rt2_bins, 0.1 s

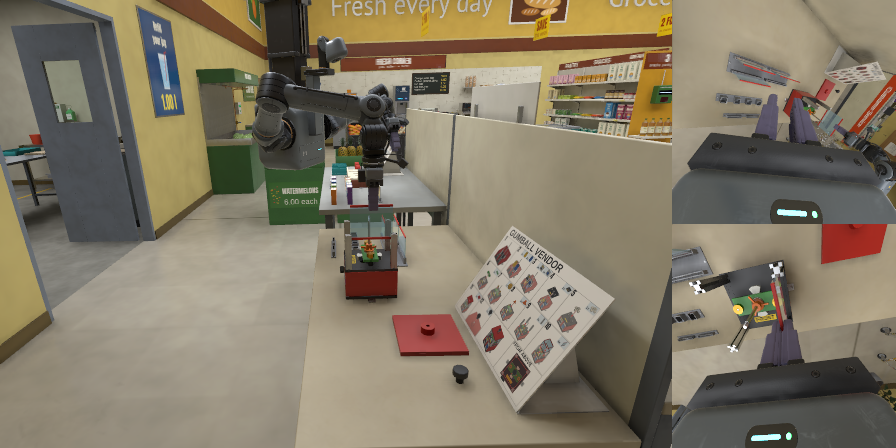R 516 -409 315, 0 0 -100, 43 -90 0, 3. L 405 192 416, 37 -43 -82, 53 -63 57, 20. Base. Camera 895 -1457 631, -41 85 -32, 90 43 -3

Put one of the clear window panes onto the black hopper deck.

0 127 128 112 128 128 128 254 128 128 128 128 128 128 200 128 128 128
